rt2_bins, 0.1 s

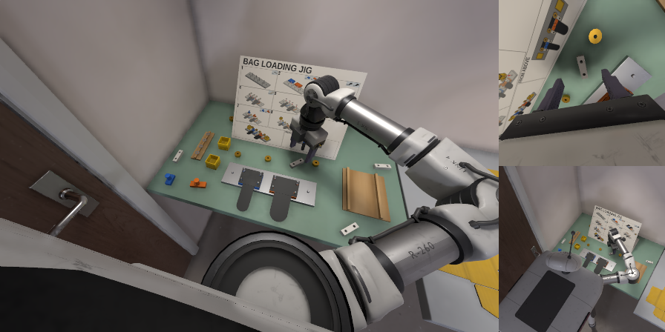R 691 -36 893, -1 0 -100, -70 -72 0, 71. Base. Camera 241 20 1375, 57 16 -81, 27 -96 0

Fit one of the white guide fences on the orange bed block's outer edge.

0 128 128 128 128 128 128 90 128 128 128
